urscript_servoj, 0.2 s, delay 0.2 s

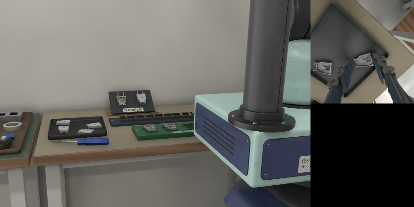R joints 4 44 -33 110 37 38 -24, 433 -231 883, -1 0 -100, -58 -81 1, 47. Torso joints 408. Base. Camera -486 393 1179, 94 -24 -25, -25 -97 1
servoj([0.0618, 0.7655, -0.5748, 1.9121, 0.6470, 0.6602, -0.4196])
rq_move(168)
set_torso([0.408])
set_base([0.000, 0.000, 0.0000])

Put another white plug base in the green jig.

servoj([0.0662, 0.7698, -0.5684, 1.9137, 0.6520, 0.6513, -0.4238])
